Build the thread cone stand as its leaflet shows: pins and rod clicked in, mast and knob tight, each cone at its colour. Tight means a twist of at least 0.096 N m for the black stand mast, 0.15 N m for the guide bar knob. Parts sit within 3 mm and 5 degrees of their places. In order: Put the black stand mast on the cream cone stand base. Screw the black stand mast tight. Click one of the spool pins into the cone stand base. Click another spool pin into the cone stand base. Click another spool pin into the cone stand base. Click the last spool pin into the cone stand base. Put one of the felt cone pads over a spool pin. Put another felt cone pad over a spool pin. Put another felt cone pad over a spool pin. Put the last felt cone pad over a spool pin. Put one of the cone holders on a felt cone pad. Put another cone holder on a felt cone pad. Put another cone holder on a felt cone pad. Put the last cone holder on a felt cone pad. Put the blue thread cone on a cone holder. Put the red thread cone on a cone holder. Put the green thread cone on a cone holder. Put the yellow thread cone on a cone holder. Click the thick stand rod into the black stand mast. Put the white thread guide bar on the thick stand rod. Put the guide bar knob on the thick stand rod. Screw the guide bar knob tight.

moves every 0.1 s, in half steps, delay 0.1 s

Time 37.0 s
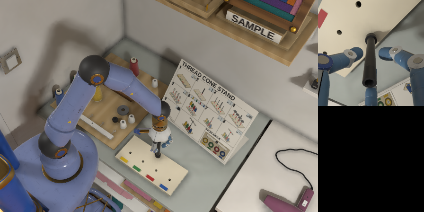C554 R516829440501600498535502594026t500478647i518511646m483511646e462705435

R501498498502388501500
R500498500500388500500
R500500500500386500500
R500500500502386501500
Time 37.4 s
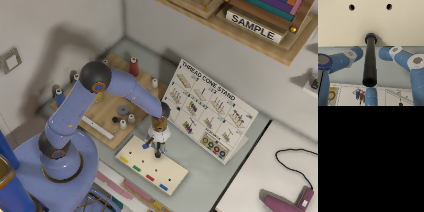C554 R516829441501600500452501588026t500478647i518511646m483511646e464704428

R501500498502392501500
R501500498502408501500
R500500500502430501500
R500500500500462500500
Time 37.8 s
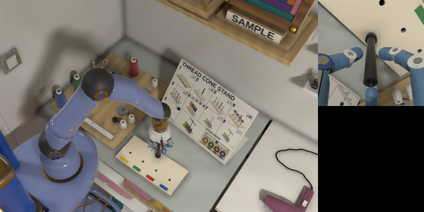C554 R516829441499600501404499527026t500478647i518511646m483511646e467705421

R500500500500488500500
hold
hold
Rt500504499i498499500m501499500
